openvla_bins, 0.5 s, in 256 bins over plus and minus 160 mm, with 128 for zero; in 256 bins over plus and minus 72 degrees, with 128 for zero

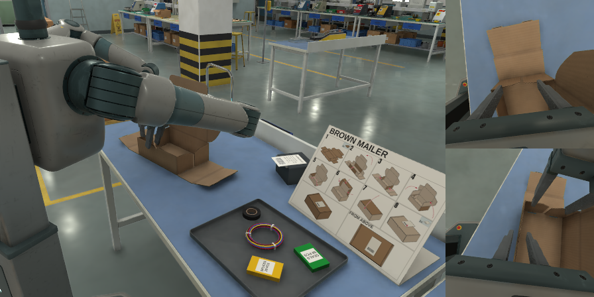R -288 -22 1402, -30 70 65, 66 -34 67, 36. L -310 -79 1518, -2 90 43, 71 -29 65, 95. Base. Camera 684, 1 -90 -43

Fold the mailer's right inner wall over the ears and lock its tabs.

198 138 84 133 91 91 71 128 128 128 128 128 128 192 128 128 128
